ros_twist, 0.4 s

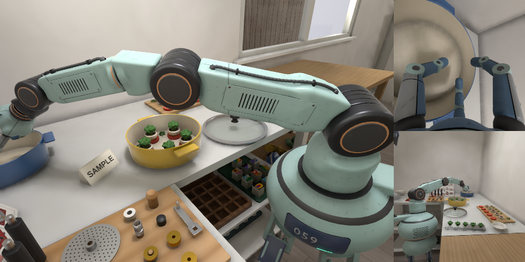R 376 -818 103, 33 -75 -57, -68 -61 42, 50, tips 0 -33 146, 29 17 147, -29 16 147. Base. Camera 481 -28 395, -71 -52 -48, -57 82 -4

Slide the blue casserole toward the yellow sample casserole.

twist: {linear: {x: 0.005, y: -0.003, z: -0.009}, angular: {x: 0.00, y: 0.00, z: 0.00}}
gripper: {position: 0.050}
thumb: {thumb_x: 0.000, thumb_y: 0.000, thumb_z: 0.000}
index: {index_x: 0.000, index_y: 0.000, index_z: 0.000}
middle: {middle_x: 0.000, middle_y: 0.000, middle_z: 0.000}
cmd_vel: {linear: {x: 0.000, y: 0.000}, angular: {z: 0.000}}
